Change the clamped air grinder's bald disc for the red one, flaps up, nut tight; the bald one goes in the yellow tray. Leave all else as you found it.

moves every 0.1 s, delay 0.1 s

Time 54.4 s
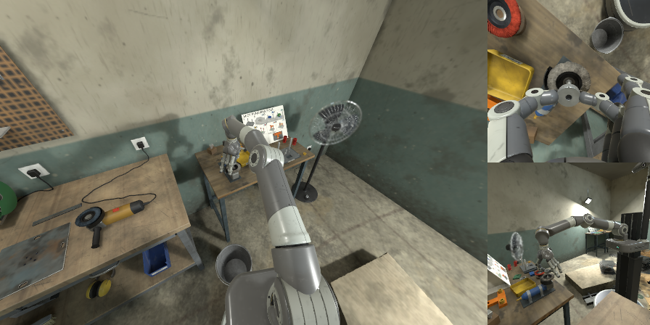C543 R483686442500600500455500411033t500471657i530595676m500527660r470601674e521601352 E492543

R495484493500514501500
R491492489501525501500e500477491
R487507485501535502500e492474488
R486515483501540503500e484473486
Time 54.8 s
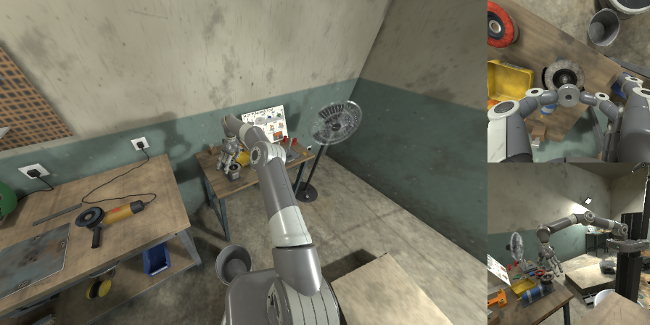C543 R480683439499600501431500427033t500471657i530595676m500527660r470601674e519592349 E492543

R486514482501542504500e478474484
R487513482501542504500e480478485
R487514482501542504500
R486515482500542504500
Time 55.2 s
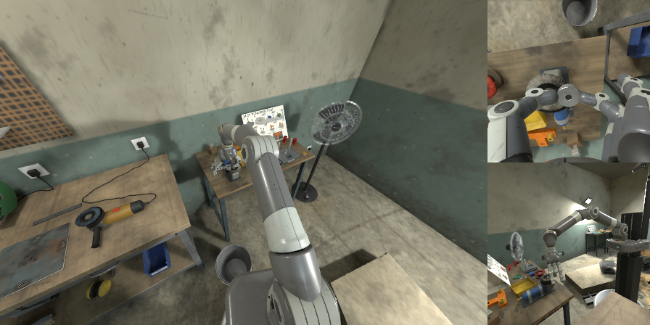C543 R475689432495600504403497476033t500471657i530595676m500527660r470601674e513584344 E492543

R485515482499543505500
R485515481499542506500
R486517482499541506500
R489526486499533504500
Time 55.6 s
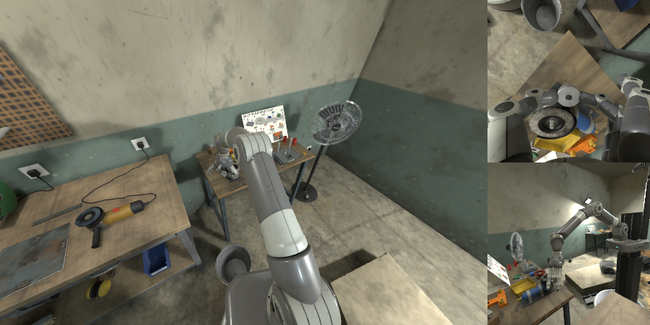C543 R468697423491599508412489547033t500471657i530595676m500527660r470601674e505579338 E492543

R492535490499523503500
R496537494499512502500
R499531498
R500524500
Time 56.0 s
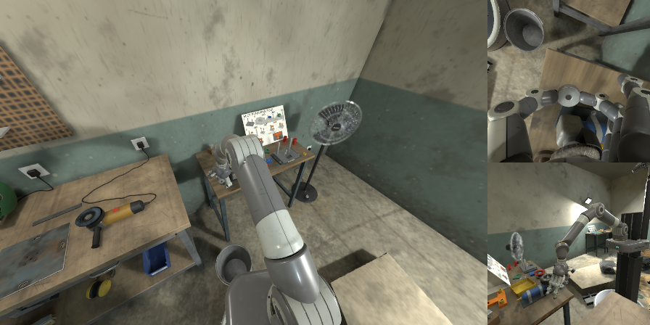C543 R465712419490599509431487571033t500471657i530595676m500527660r470601674e501585340 E492543

R500519500
R500512500
R501506500
R501502500
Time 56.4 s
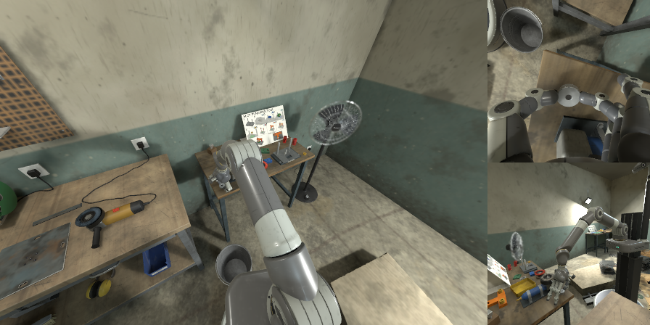C543 R464720420490599509431487571033t500471657i530595676m500527660r470601674e501589342 E492543

R500501500501500500500t500505498i500499501m500489496r500506497
Rt500502499i500500501m500496498r500502499
Rt500499500i500500499m500501500r500499500
Rt500498500i500500499m500502500r500497502
